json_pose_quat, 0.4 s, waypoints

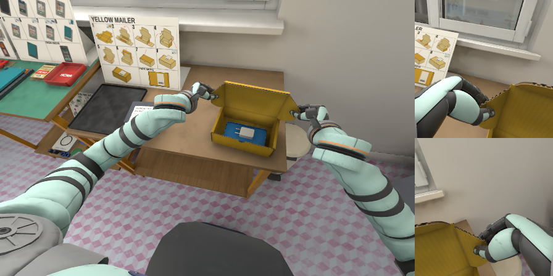R 561 -139 860, 57 59 -57, 72 -70 0, 0, tips 13 34 104, 19 44 105, 4 45 106. L 588 114 860, 44 -69 -58, -84 -54 0, 0, tips 13 -33 104, 17 -43 104, 4 -43 106. Base. Head 14 45. Camera 200 20 1243, 49 17 -86, 24 -97 -6
{"right": {"position": [0.561, -0.139, 0.860], "rotation": [0.179, -0.817, -0.345, -0.426], "gripper": 0.000, "thumb": [0.013, 0.034, 0.104], "index": [0.019, 0.044, 0.105], "middle": [0.004, 0.045, 0.106]}, "left": {"position": [0.588, 0.114, 0.860], "rotation": [0.220, 0.778, -0.428, 0.403], "gripper": 0.000, "thumb": [0.013, -0.033, 0.104], "index": [0.017, -0.043, 0.104], "middle": [0.004, -0.043, 0.106]}, "base": [0.000, 0.000, 0.000], "head": [0.249, 0.782]}

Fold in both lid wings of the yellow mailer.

{"right": {"position": [0.543, -0.117, 0.854], "rotation": [0.134, -0.850, -0.250, -0.444], "thumb": [0.015, 0.050, 0.096], "index": [0.017, 0.034, 0.101], "middle": [0.004, 0.036, 0.102]}, "left": {"position": [0.565, 0.097, 0.854], "rotation": [0.174, 0.821, -0.339, 0.426], "thumb": [0.015, -0.049, 0.097], "index": [0.017, -0.034, 0.100], "middle": [0.004, -0.034, 0.101]}, "head": [0.246, 0.782]}
